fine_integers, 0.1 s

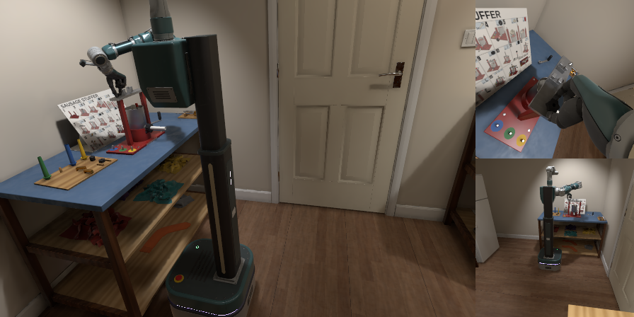R 533 -267 1061, 0 0 -100, 10 -99 0, 13, tips 13 27 124, 15 66 125, 6 45 63, -10 43 56, -22 42 51. Base. Camera -514 967 1349, 29 -86 -43, -96 -29 -7
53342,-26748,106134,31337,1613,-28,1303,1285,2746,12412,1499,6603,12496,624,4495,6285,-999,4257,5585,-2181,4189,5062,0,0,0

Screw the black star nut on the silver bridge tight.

53266,-26782,106060,31395,1617,-158,1372,1298,2686,12408,1492,6661,12490,623,4368,6285,-1048,4209,5640,-2141,4190,5050,-1,-9,0
